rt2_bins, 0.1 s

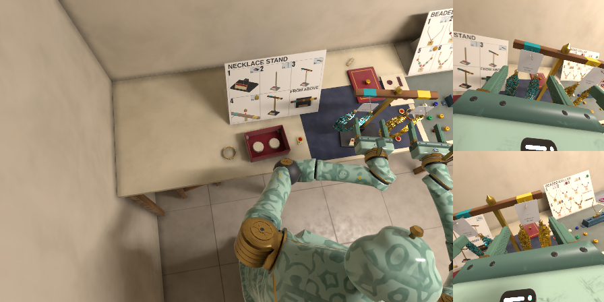R 642 -176 1139, 94 30 -15, 30 -95 -1, 80. L 585 6 1139, 94 31 -17, 31 -95 1, 80. Base. Camera -20 299 2109, 31 13 -94, 38 -93 0

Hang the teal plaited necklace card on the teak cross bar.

0 116 122 132 128 128 128 70 115 126 132 128 128 128 69 128 128 128
